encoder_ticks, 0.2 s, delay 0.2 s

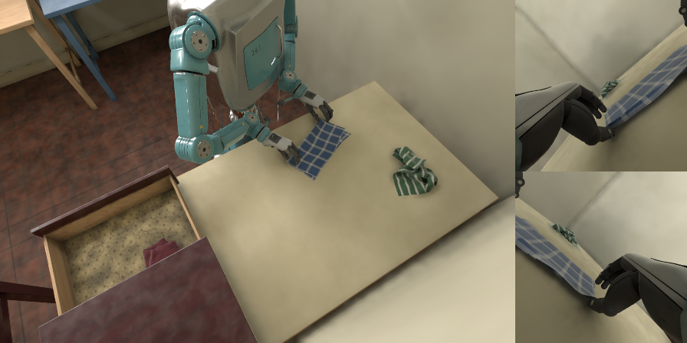R joints 35 43 -100 112 -49 -81 111, 381 -161 27, 57 0 -82, 82 1 57, 31, tips 15 25 124, 21 71 126, 4 71 125. L joints -2 20 -56 106 -66 -58 84, 379 79 27, 57 1 -82, -82 -1 -57, 31, tips 15 -24 124, 21 -72 126, 4 -69 126. Torso joints 368. Base. Camera 629 -681 1005, -30 36 -89, 81 59 -3
2441,2536,908,3325,1487,1122,3305,31,15,25,124,21,71,126,4,71,125,2025,2280,1415,3257,1299,1386,3002,31,15,-24,124,21,-72,126,4,-69,126,368,0,0,2048

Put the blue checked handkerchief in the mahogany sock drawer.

2452,2578,918,3385,1543,1141,3281,39,15,18,124,22,72,125,4,72,125,2019,2309,1434,3327,1402,1372,2920,38,15,-19,125,21,-73,126,4,-72,126,368,0,0,2048
